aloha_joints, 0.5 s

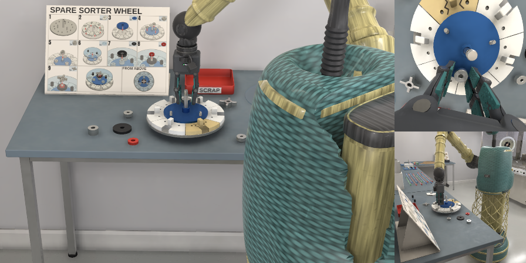R joints 133 15 18 99 -35 -43 71, 774 -192 76, -1 0 -100, 66 75 0, 34. Torso joints 618. Base. Camera -723 932 958, 69 -54 -47, -61 -79 2
[2.330, 0.261, 0.316, 1.729, -0.615, -0.756, 1.236, 0.31, 0.618, 0.000, 0.000, 0.000]

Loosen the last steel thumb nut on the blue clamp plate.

[2.377, 0.051, 0.111, 1.730, -0.195, -0.664, 2.083, 0.31, 0.618, 0.000, 0.000, 0.000]
